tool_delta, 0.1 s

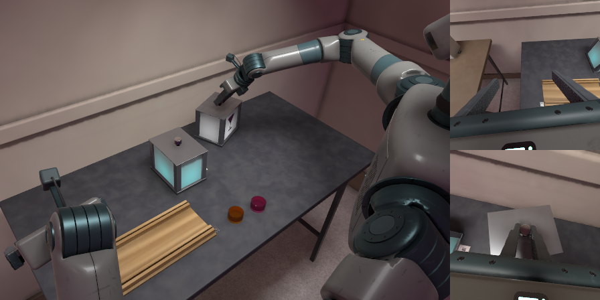R 38 745 1226, -41 82 40, 70 0 72, 25. L -288 563 417, -51 69 52, 68 -4 73, 128. Camera 908, 5 63 77, 100 -8 0

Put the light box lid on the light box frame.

R500500500501500500525 L500500500
